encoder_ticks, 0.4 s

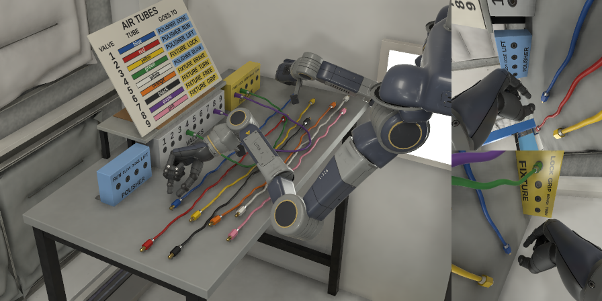R joints 41 38 -51 84 -20 -75 -5, 589 -410 53, 0 -77 -64, 100 0 0, 9, tips 15 30 124, 15 64 126, 7 43 74, -10 40 66, -22 40 59. L joints 29 43 -61 83 -20 -89 10, 590 296 49, 0 77 -64, -100 0 0, 4, tips 15 -33 124, 16 -59 126, 7 -44 74, -10 -40 66, -21 -39 60. Torso joints 593. Base. Camera -170 1330 933, 44 -74 -52, -87 -50 -1
2512,2479,1468,3008,1822,1199,1987,9,15,30,124,15,64,126,7,43,74,-10,40,66,-22,40,59,2379,2536,1355,2996,1823,1040,2157,4,15,-33,124,16,-59,126,7,-44,74,-10,-40,66,-21,-39,60,593,0,0,2048

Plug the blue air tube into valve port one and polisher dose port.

2512,2479,1468,3007,1821,1200,1987,9,15,30,124,15,64,126,7,43,73,-10,40,66,-22,40,59,2443,2519,1336,2992,1826,1097,2146,0,15,-37,124,16,-56,126,7,-44,73,-10,-41,66,-21,-39,60,594,0,0,2048
